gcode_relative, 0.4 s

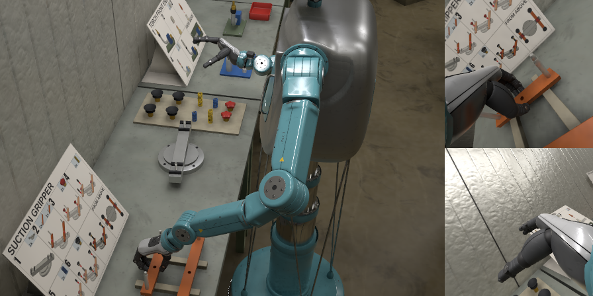R 402 -314 1100, 88 46 -9, 46 -81 38, 96, tips 15 -12 123, 21 106 124, 4 106 125. L 377 482 872, 0 0 -100, -100 2 0, 25, tips 15 -26 124, 24 -66 125, 7 -67 125. Base. Camera 20 1511 2167, 13 -77 -63, -99 -17 1

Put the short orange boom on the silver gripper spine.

T2 G91 G1 X1.0 Y-6.9 Z36.9 A0.0 B0.1 C-4.8 S10.2
T2 M100 (middle) 0.1 1.4 -0.6
